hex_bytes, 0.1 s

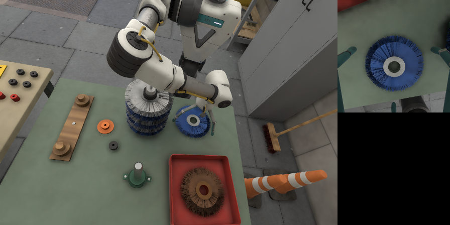R 269 751 443, 0 100 0, -68 0 73, 175, tips 0 -119 185, 102 59 185, -102 59 185. Base. Camera 782, 15 84 52, 99 -17 0

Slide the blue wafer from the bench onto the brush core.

7FE80180E800800800000800800800800800800800800800800800800
